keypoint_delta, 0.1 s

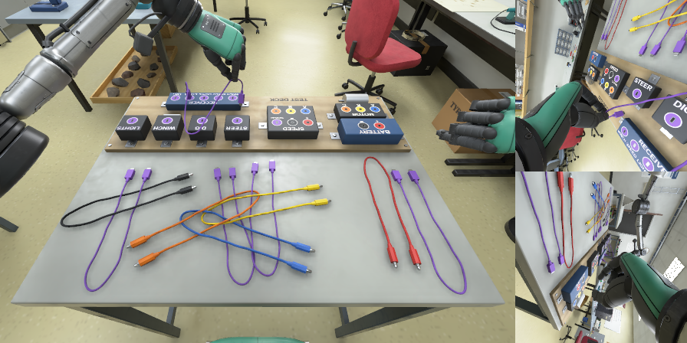R 345 268 313, -21 56 80, -97 0 -26, 12, tips 15 27 124, 15 66 125, 7 43 74, -10 40 66, -21 39 60. L -56 268 506, 12 90 42, -96 -1 29, 0, tips 16 -41 125, 18 -50 125, 7 -45 62, -10 -43 56, -22 -41 51. Base. Head 0 40. Camera 400, 0 77 64, 100 0 0

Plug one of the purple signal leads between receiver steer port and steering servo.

R500500500t500500500i500500500m499500500r500499500l500500500 L501477500t501483493i502517493m500500500r500500500l501501501 B500500500 E501500
